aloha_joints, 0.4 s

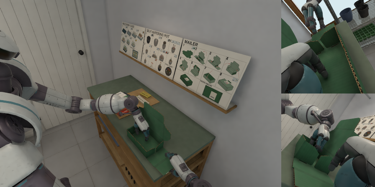R joints 34 35 -3 71 111 -85 -90, 652 -334 31, 14 63 -77, 16 75 64, 43, tips 21 13 153, 21 99 155, 9 55 93. L joints 53 20 -48 94 58 -72 -32, 639 -72 23, 1 0 -100, -20 98 0, 39, tips 21 -17 153, 22 -98 154, 8 -54 93. Torso joints 516. Base. Camera 220 -685 866, 47 69 -55, 83 -56 -1
[0.923, 0.350, -0.830, 1.642, 1.017, -1.250, -0.561, 0.33, 0.021, -0.017, 0.153, 0.022, -0.098, 0.154, 0.008, -0.054, 0.093, 0.600, 0.607, -0.056, 1.244, 1.940, -1.491, -1.569, 0.36, 0.021, 0.013, 0.153, 0.021, 0.099, 0.155, 0.009, 0.055, 0.093, 0.516, 0.000, 0.000, 0.000]

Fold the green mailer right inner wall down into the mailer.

[0.916, 0.347, -0.837, 1.625, 1.006, -1.239, -0.567, 0.34, 0.023, -0.018, 0.154, 0.021, -0.106, 0.155, 0.008, -0.054, 0.093, 0.595, 0.621, -0.062, 1.332, 1.953, -1.456, -1.493, 0.32, 0.022, 0.019, 0.153, 0.021, 0.100, 0.155, 0.009, 0.055, 0.093, 0.516, 0.000, 0.000, 0.000]
